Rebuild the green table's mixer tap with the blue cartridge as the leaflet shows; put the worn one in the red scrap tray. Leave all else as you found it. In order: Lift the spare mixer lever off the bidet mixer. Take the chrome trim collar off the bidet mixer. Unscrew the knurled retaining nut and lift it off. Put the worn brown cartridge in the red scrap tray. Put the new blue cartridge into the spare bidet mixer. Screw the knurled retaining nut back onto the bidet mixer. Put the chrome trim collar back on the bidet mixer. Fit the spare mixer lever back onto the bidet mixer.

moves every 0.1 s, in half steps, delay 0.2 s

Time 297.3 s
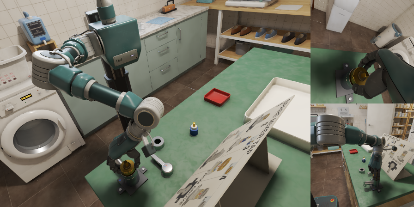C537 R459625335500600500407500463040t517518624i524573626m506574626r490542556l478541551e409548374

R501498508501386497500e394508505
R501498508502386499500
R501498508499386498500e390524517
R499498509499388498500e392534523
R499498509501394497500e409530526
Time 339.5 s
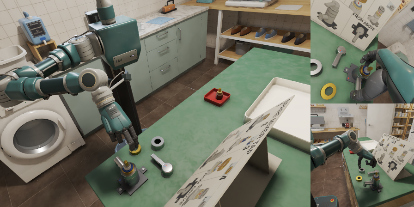C537 R460614358500600499558500418074t515502625i524591626m506591625r490541565l478540558e362569382

R501560523502500499500l501499501e499518503
R499554509e497512503
R499542504
R501522504
hold
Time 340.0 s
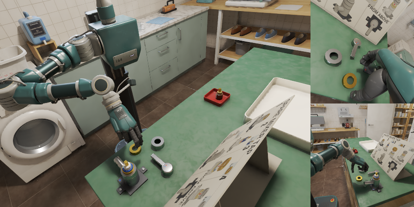C537 R460629367500600500558500418074t515502625i524591626m506591625r490541566l479539560e362574382

hold
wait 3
R500498500
hold
hold
hold
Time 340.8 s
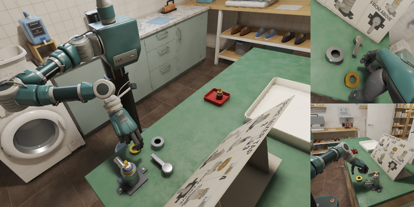C537 R460630367500600500558500418074t515502625i524591626m506591625r490541566l479539560e363574382

R499518503t500504500i500496500m500495500
R499536503
R499546503t500504500i500496500
R499546503t500504500i500496500m500497500
R501538504t500504500
